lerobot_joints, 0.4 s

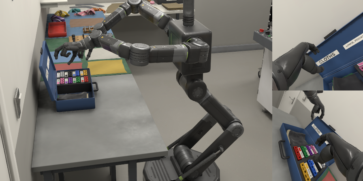R joints 125 49 -142 93 22 14 83, 590 -202 1033, 34 34 -88, 62 63 47, 44, tips 15 17 125, 24 76 125, 6 76 125, -10 40 66, -21 39 59. L joints 99 14 -91 73 31 -60 74, 711 17 1109, 53 -1 -85, -85 3 -53, 57, tips 15 -11 125, 23 -83 125, 7 -83 126, -10 -40 66, -21 -39 59. Torso joints 291. Base. Camera 673 1883 1808, -17 -88 -44, -98 19 -1
{"right_j1.pos": 125.4, "right_j2.pos": 48.9, "right_j3.pos": -142.1, "right_j4.pos": 93.4, "right_j5.pos": 21.6, "right_j6.pos": 14.0, "right_j7.pos": 83.2, "right_grip.pos": 46, "right_thumb_x.pos": 15.1, "right_thumb_y.pos": 17.2, "right_thumb_z.pos": 124.5, "right_index_x.pos": 23.6, "right_index_y.pos": 76.3, "right_index_z.pos": 125.2, "right_middle_x.pos": 6.3, "right_middle_y.pos": 76.3, "right_middle_z.pos": 125.0, "right_ring_x.pos": -9.8, "right_ring_y.pos": 40.2, "right_ring_z.pos": 65.8, "right_little_x.pos": -21.0, "right_little_y.pos": 39.2, "right_little_z.pos": 59.4, "left_j1.pos": 98.6, "left_j2.pos": 14.5, "left_j3.pos": -90.8, "left_j4.pos": 72.9, "left_j5.pos": 31.1, "left_j6.pos": -60.3, "left_j7.pos": 74.2, "left_grip.pos": 60, "left_thumb_x.pos": 14.6, "left_thumb_y.pos": -10.8, "left_thumb_z.pos": 124.6, "left_index_x.pos": 23.4, "left_index_y.pos": -83.0, "left_index_z.pos": 125.3, "left_middle_x.pos": 6.5, "left_middle_y.pos": -83.1, "left_middle_z.pos": 125.5, "left_ring_x.pos": -9.8, "left_ring_y.pos": -40.2, "left_ring_z.pos": 66.3, "left_little_x.pos": -21.5, "left_little_y.pos": -39.0, "left_little_z.pos": 59.4, "t1.pos": 291.1, "forward.pos": 0.0, "left.pos": 0.0, "turn_left.pos": 0.0}

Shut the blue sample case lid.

{"right_j1.pos": 125.8, "right_j2.pos": 63.7, "right_j3.pos": -138.1, "right_j4.pos": 109.3, "right_j5.pos": 19.5, "right_j6.pos": 3.3, "right_j7.pos": 77.3, "right_grip.pos": 46, "right_thumb_x.pos": 14.9, "right_thumb_y.pos": 16.9, "right_thumb_z.pos": 124.5, "right_index_x.pos": 23.3, "right_index_y.pos": 76.3, "right_index_z.pos": 124.9, "right_middle_x.pos": 6.3, "right_middle_y.pos": 76.4, "right_middle_z.pos": 125.0, "right_ring_x.pos": -9.8, "right_ring_y.pos": 40.1, "right_ring_z.pos": 65.8, "right_little_x.pos": -21.2, "right_little_y.pos": 39.3, "right_little_z.pos": 59.1, "left_j1.pos": 100.2, "left_j2.pos": 6.5, "left_j3.pos": -90.9, "left_j4.pos": 53.6, "left_j5.pos": 34.7, "left_j6.pos": -52.2, "left_j7.pos": 68.0, "left_grip.pos": 60, "left_thumb_x.pos": 14.7, "left_thumb_y.pos": -10.7, "left_thumb_z.pos": 124.6, "left_index_x.pos": 23.3, "left_index_y.pos": -83.2, "left_index_z.pos": 125.3, "left_middle_x.pos": 6.5, "left_middle_y.pos": -83.2, "left_middle_z.pos": 125.5, "left_ring_x.pos": -9.8, "left_ring_y.pos": -40.2, "left_ring_z.pos": 66.4, "left_little_x.pos": -21.3, "left_little_y.pos": -39.1, "left_little_z.pos": 59.5, "t1.pos": 290.9, "forward.pos": 0.0, "left.pos": 0.0, "turn_left.pos": 0.0}
